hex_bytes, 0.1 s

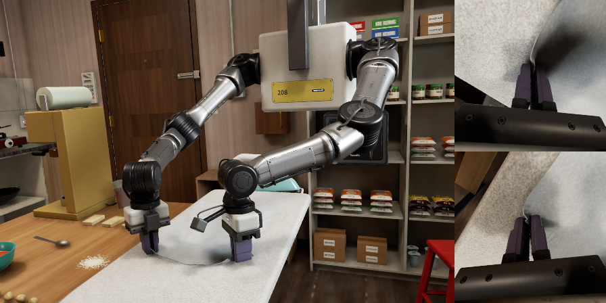R -209 355 782, 0 100 0, 86 0 51, 8. L 10 355 714, 0 100 -1, -35 1 93, 5. Base. Camera 1248, -1 17 99, 100 6 0

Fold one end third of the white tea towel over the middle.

80780A80D800800800EB680180F8007EF7E1800FFF800800800
